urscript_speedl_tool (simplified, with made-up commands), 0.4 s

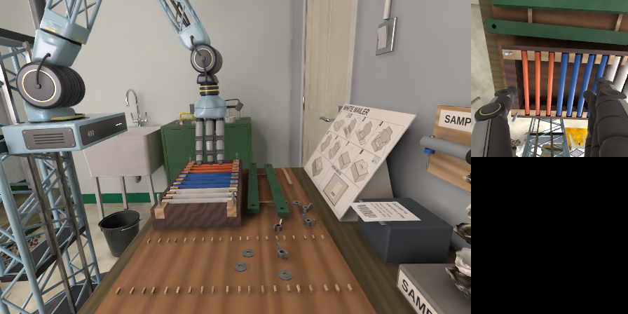R -80 190 780, 0 100 0, -3 0 -100, 132, tips 0 -76 181, 30 96 177, 0 79 181, -30 97 177. Camera 322, -1 27 96, 100 5 0

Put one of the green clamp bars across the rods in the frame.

speedl(in_tool([0.000, 0.000, 0.000, 0.00, 0.00, 0.00]), a=5)
rq_move(0)
set_thumb([0.000, -0.012, -0.004])
set_index([0.000, -0.003, 0.000])
set_middle([0.000, 0.010, -0.001])
set_ring([0.000, -0.012, 0.004])
